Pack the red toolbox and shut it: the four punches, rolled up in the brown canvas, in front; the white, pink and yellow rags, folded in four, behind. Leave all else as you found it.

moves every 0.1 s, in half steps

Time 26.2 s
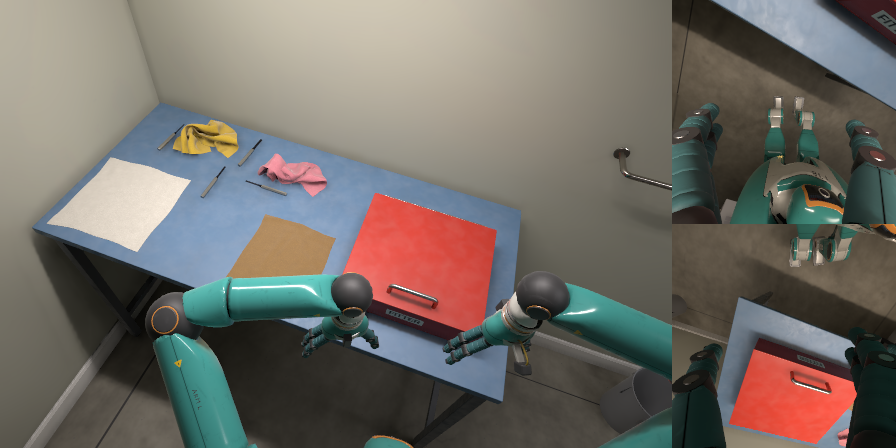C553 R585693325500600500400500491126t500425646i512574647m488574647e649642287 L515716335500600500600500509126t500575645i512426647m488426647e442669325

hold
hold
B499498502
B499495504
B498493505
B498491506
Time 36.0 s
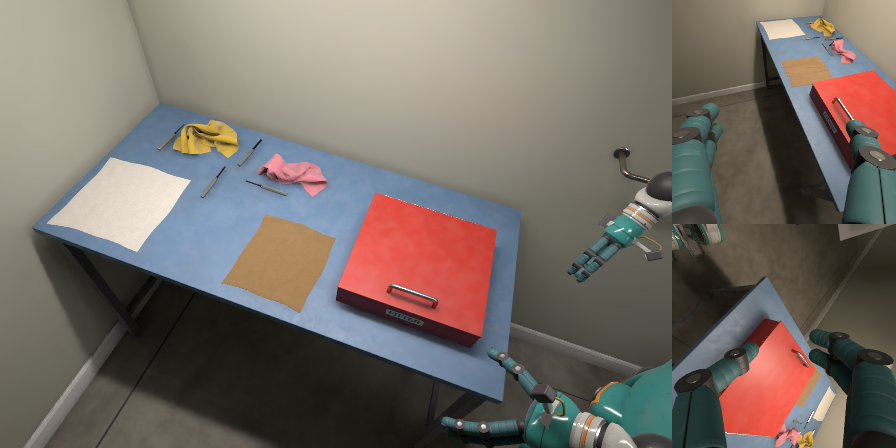C553 R643687370443570457442428461053t500465645i512534646m488534646e750658400 L564668299436557552563500578126t500575645i512426647m488426647e578665204

R443456517447524544500e520568531
R444454524445526543500e513574532
R442452532443528542500e504578534
R442454541440530540500e493582535
R442458546437530537500
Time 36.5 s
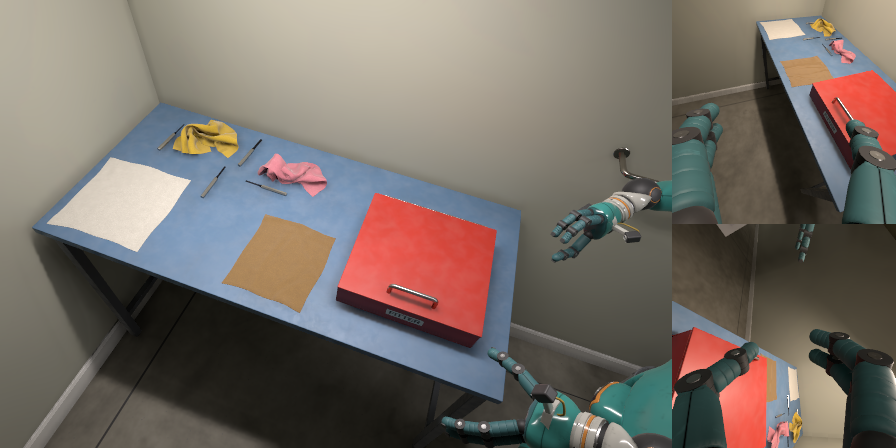C553 R627673378413515453473406519053t500465645i512534646m488534646e752677409 L564668299436557552563500578126t500575645i512426647m488426647e579665204

R442476553437530530500
R440486552439528524500
R440502549440528518500
R437520541441528509500
R437536530444526502500
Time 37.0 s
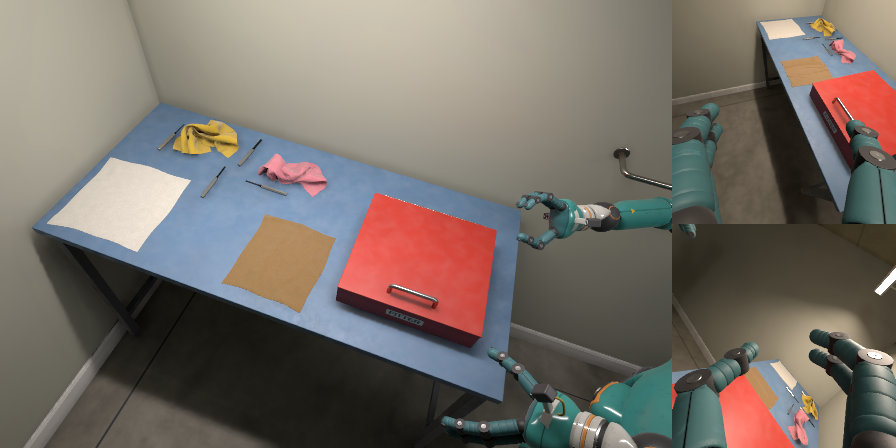C553 R610673392404481480499430571053t500465645i512534646m488534646e740697417 L564668299436557552563500578126t500575645i512426647m488426647e578665205

R436550518447524497500e432556518
R436564505453522491500e424554514
R439574490458520485500e425542510
R444578477465516481500e425530505
R451580465471514478500e424522502
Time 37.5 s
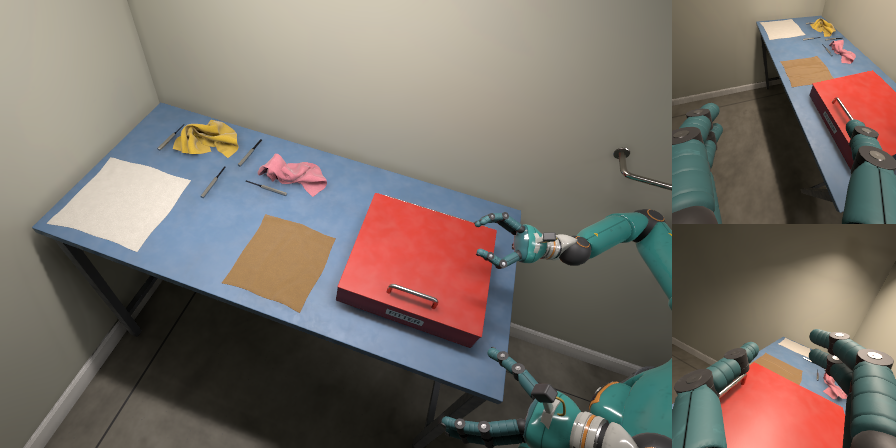C553 R594692390401489504508462592053t500465645i512534646m488534646e721709420 L564668299436557552563500578126t500575645i512426647m488426647e578665205

R457582457477512474500e426516499
R466576453482510474500e429510496
R475572453486510475500e435504495
R483568455491508475500e442502494
R489558458496506478500e447498492
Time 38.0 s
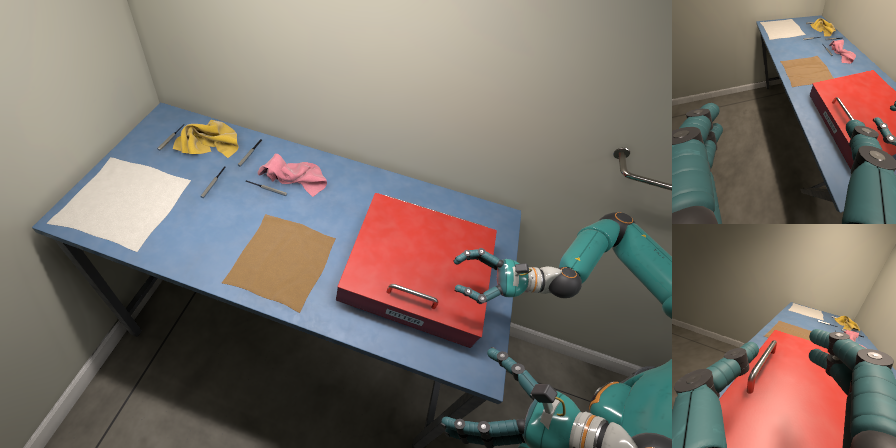C553 R587713378402513513509473596053t500465645i512534646m488534646e702712419 L564668299436557552563500578126t500575645i512426647m488426647e578665205

R495552463498504478500e455498492
R498542470500504484500e464496492
R500532475500504487500e470496493
R501520480500502491500e478496495
R501514489501500494500
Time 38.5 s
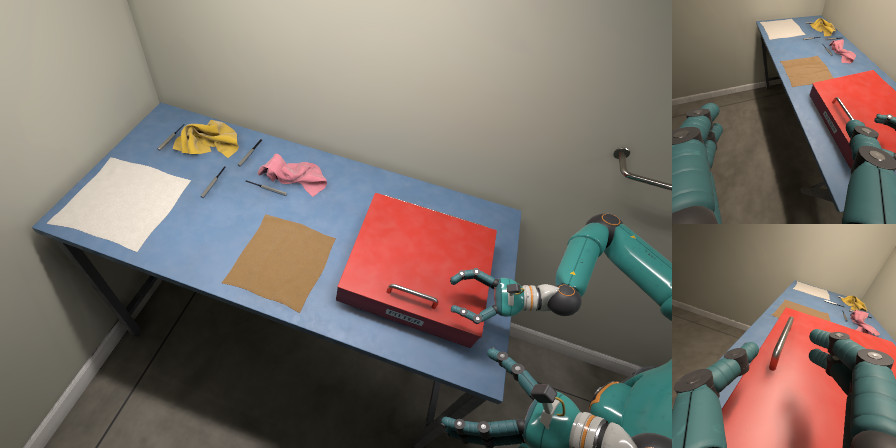C553 R587722371405525516509472595053t500465645i512534646m488534646e693712417 L564668299436558552563500578126t500575645i512426647m488426647e579664204

R500506496
hold
R500500500
hold
Rt500501500i500498500m500498500
R493504501t500505500i500495500m500495500
R485510503
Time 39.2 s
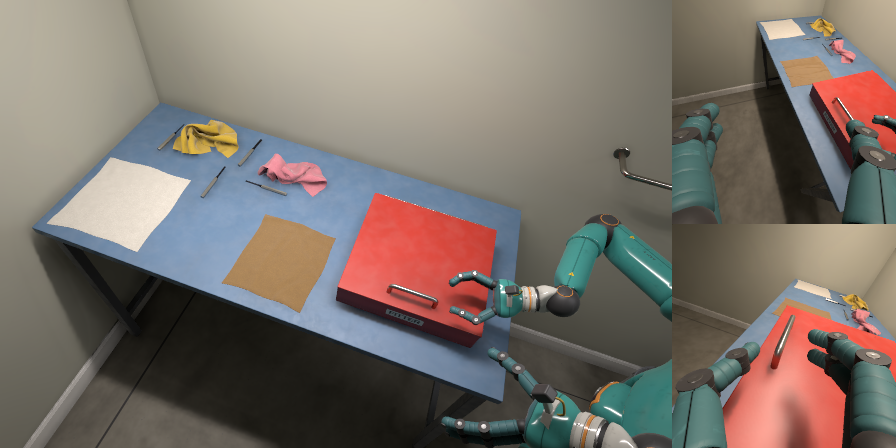C553 R585723371405526516508471595047t500467645i512532647m488532647e692712416 L564668299436557552563500578126t500575645i512426647m488426647e578665204

R474518506t500505500i500495500m500495500
R466522509t500505499i500496499m500496499
R461524509498500499500t500501500i500499500m500499500
R461522509t500506499i500495499m500495499e478510490
R461520509t500500501i500500501m500500501e478506490
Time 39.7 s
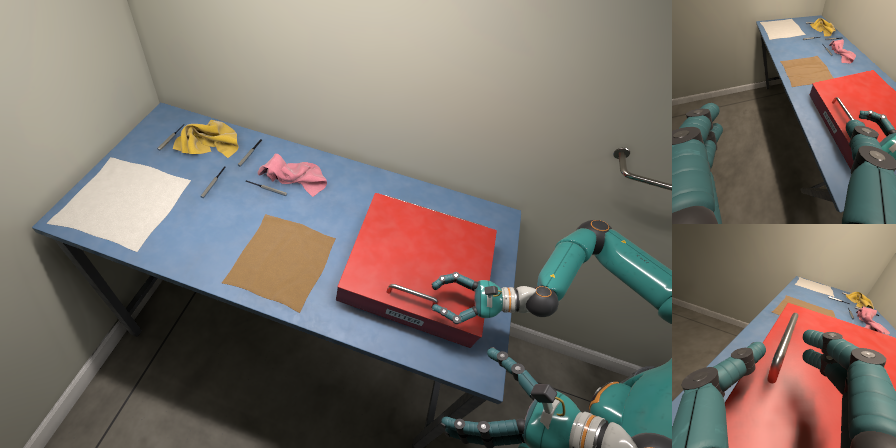C553 R576729373405526516508472596036t500473645i512526646m488526646e687716414 L564668299436557552563500578126t500575645i512426647m488426647e578665205

R459516510e476506490
R464512508
R475510505i500501500m500501500
R487504502
hold
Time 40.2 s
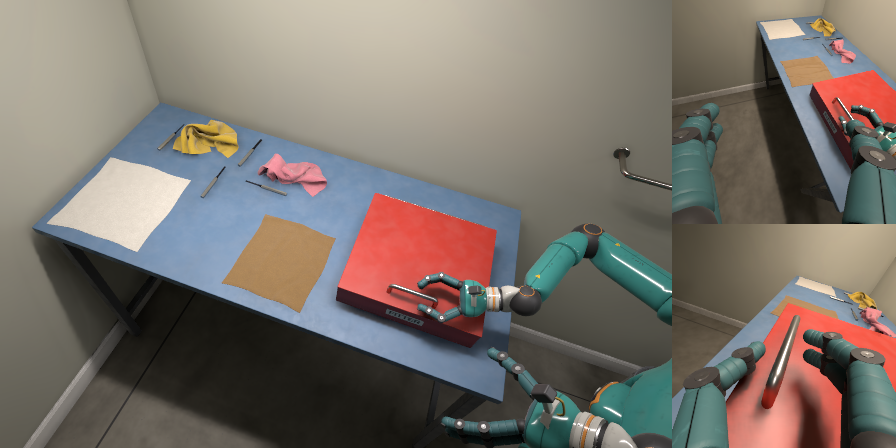C553 R569732374405526516508472596039t500472646i512528647m488528647e683718412 L564668299436557552563500578126t500575645i512426647m488426647e578665205

hold
Rt500503500i500498500m500498500
Rt500506500i500495500m500495500
Ri500495500m500495500
Rt500506500i500495500m500495500
Rt500506500i500495500m500495500
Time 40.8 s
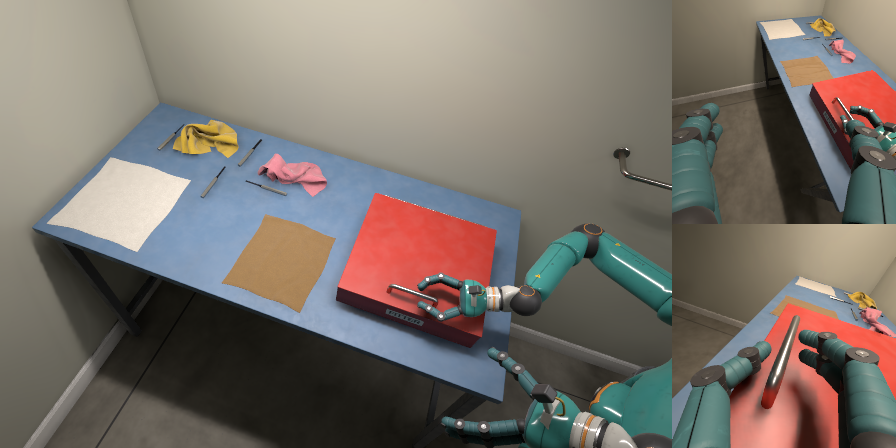C553 R569732374405526516508472596026t500479646i512522647m488522647e683718412 L564668299436557552563500578126t500575645i512426647m488426647e578665205

Rt500506500i500495500m500495500
Rt500506500i500495500m500495500
Rt500506500i500495500m500495500
Rt500506500i500495500m500495500
Rt500506500i500495500m500495500
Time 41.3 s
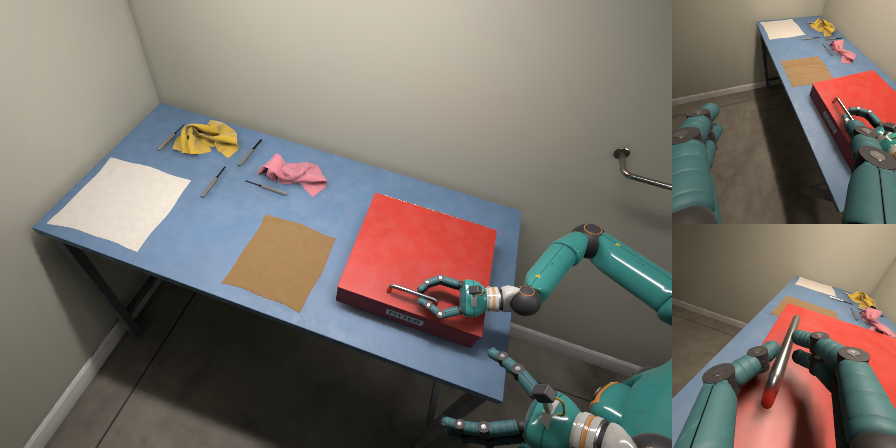C553 R569732374405526516508472596011t500488646i512515647m488515647e683718412 L564668299436557552563500578126t500575645i512426647m488426647e578665205

Rt500501500i500494500m500494500
R499500502t500500499i500494500m500494500
Ri500494500m500494500
Ri500494500m500494500
Rt500503499i500499499m500498499
Rt500510496i500495497m500494497
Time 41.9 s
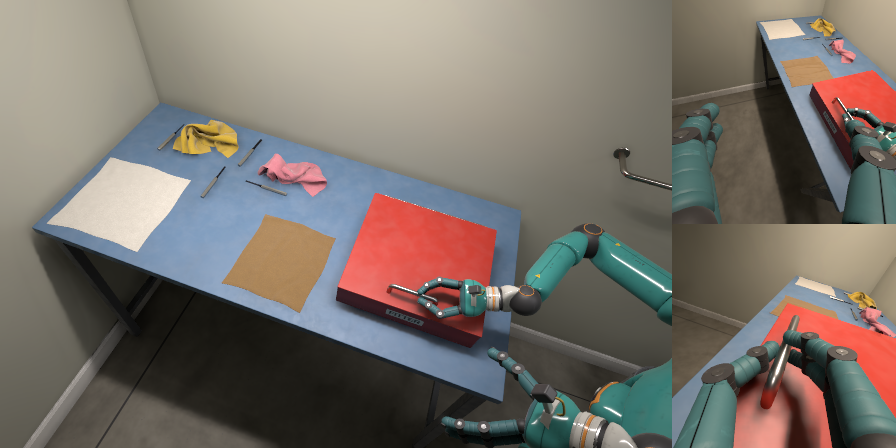C553 R569732375405526516508472596004t500487646i512507647m488508647e683718412 L564668299436557552563500578126t500575645i512426647m488426647e578665205

Rt500517492i500491495m500490494
Rt500519491i500489495m500487494
Rt500516492m500488494
Rt500517491i500493496m500487493
Rt500518490i500494497m500485493
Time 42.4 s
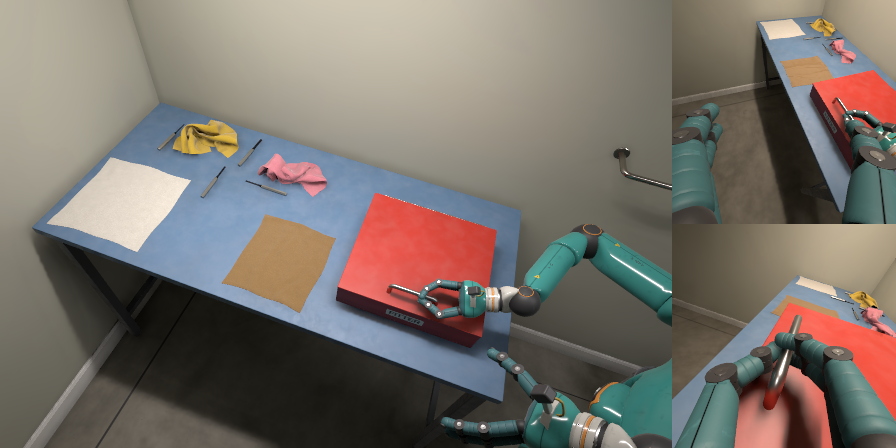C553 R569732374405526515508472596000t500491644i512499642m488507646e683718412 L564668299436557552563500578126t500575645i512426647m488426647e578665205

Rm500486493
Rt500519490i500494497m500486493
hold
R503486506498502504500
R506470510493502505500m500487494
R507454513488502505500e513504505
